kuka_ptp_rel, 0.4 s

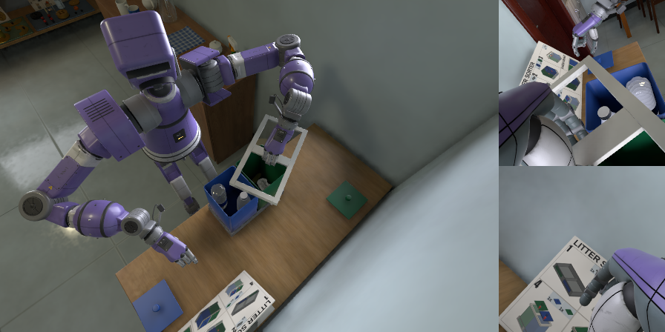R joints 13 72 -21 131 -164 38 -125, 439 -241 241, 41 11 -91, 88 23 42, 27, tips 15 18 124, 15 76 125, 6 43 74, -10 40 66. L joints 123 73 -100 119 117 -64 -26, 369 194 382, -6 1 -100, -35 94 3, 27, tips 15 -26 124, 20 -68 125, 3 -67 125, -13 -66 122. Torso joints 517. Base. Camera 663 -183 1145, -35 33 -88, 66 75 2

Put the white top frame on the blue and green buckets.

R: PTP_REL {A1 0.01, A2 -0.19, A3 -0.22, A4 -0.17, A5 -0.05, A6 -0.02, A7 -0.14}
R: GRIP(27.4)
L: PTP_REL {A1 -6.29, A2 -10.66, A3 -2.41, A4 -0.14, A5 1.25, A6 4.97, A7 -9.45}
L: GRIP(11.8)
SET_torso({t1 0.9})
